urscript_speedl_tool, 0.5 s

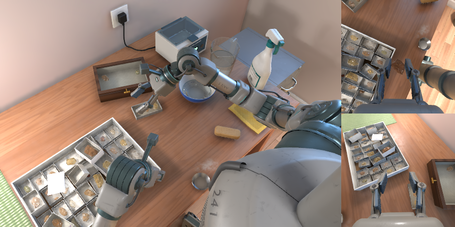R -83 721 557, -71 67 -21, -32 -3 95, 56. L -23 763 330, 26 88 41, 90 -6 -43, 34. Base. Camera 1656, 3 81 58, 100 -3 0

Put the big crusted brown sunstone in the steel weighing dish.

speedl(in_tool([-0.056, 0.069, -0.119, -0.17, 0.20, 0.19]), a=5) # right
rq_move(107) # right
speedl(in_tool([0.094, 0.148, 0.100, 0.11, -0.35, -0.08]), a=5) # left
rq_move(190) # left
set_base([0.000, 0.000, 0.000])
